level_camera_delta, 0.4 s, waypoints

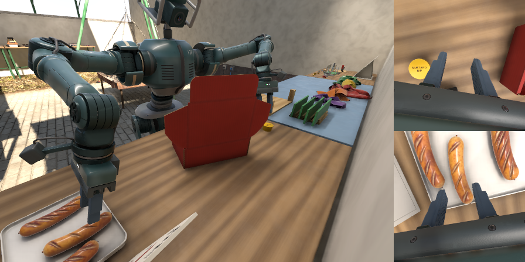R -211 323 256, -19 96 -18, -69 0 73, 41. L 301 270 723, 13 93 -34, -94 0 -35, 40. Base. Camera 398, 2 46 89, 100 -3 0

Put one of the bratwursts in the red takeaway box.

R475540480500500500500 L500500500
